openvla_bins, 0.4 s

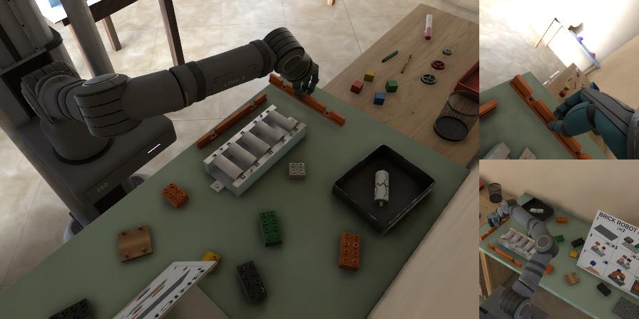R 147 -155 868, 5 60 80, 67 -61 42, 3, tips 13 32 105, 17 48 105, 3 48 105. Base. Camera 658, -5 -60 -80

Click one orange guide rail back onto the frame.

127 125 122 128 129 130 0 128 128 128 128 128 128 128 128 128 128 128 128
